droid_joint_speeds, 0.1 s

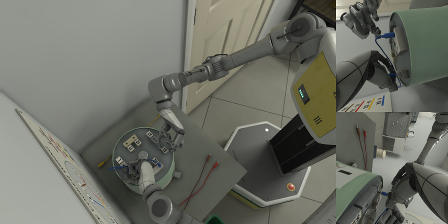R joints 38 20 -16 102 88 -78 -113, 652 11 944, 56 69 -45, -77 63 1, 13, tips 16 30 122, 18 71 124, 7 47 80, -11 44 71. L joints 70 45 -88 72 2 22 10, 807 56 929, 78 -37 -50, 38 92 -7, 0, tips 18 -40 121, 22 -61 123, 7 -49 67, -11 -47 60. Torso joints 680. Base. Camera 682 291 1820, -7 -44 -90, -98 21 -2

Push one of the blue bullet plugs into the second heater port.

[0.00, 0.00, 0.00, 0.00, 0.00, 0.00, 0.00, 0.88, 0.000, 0.000, 0.000, 0.000, 0.000, 0.000, 0.000, 0.000, 0.000, 0.000, 0.000, 0.000, 0.00, 0.00, 0.00, 0.00, 0.00, 0.00, 0.00, 1.00, 0.000, 0.000, 0.000, 0.000, 0.000, 0.000, 0.000, 0.000, 0.000, 0.000, 0.000, 0.000, 0.000, 0.000, 0.000, 0.00]
